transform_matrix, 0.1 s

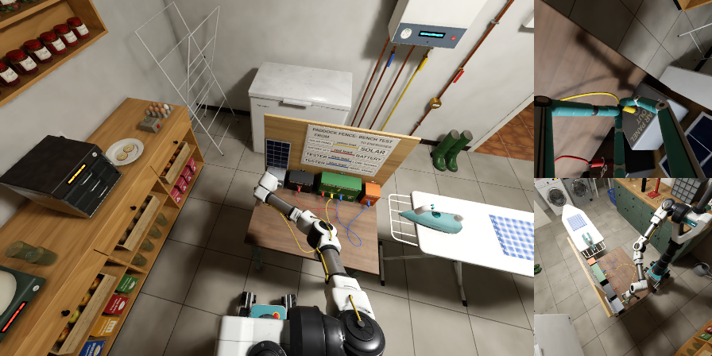R 753 8 850, 42 -7 -90, 89 -16 43, 9, tips 0 -13 167, 8 -5 197, -7 -6 196. Base. Camera 47 0 2002, 56 3 -83, 6 -100 0
matrix: 0.173 0.889 0.423 0.753 0.985 -0.157 -0.074 0.008 0.001 0.430 -0.903 0.850; gripper: 0.009; thumb: 0.000 -0.013 0.167; index: 0.008 -0.005 0.197; middle: -0.007 -0.006 0.196
base: 0.000 0.000 0.000

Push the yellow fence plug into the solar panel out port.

matrix: 0.175 0.886 0.429 0.770 0.985 -0.157 -0.076 0.002 0.000 0.436 -0.900 0.853; gripper: 0.014; index: -0.016 0.003 0.190; middle: 0.013 0.005 0.192
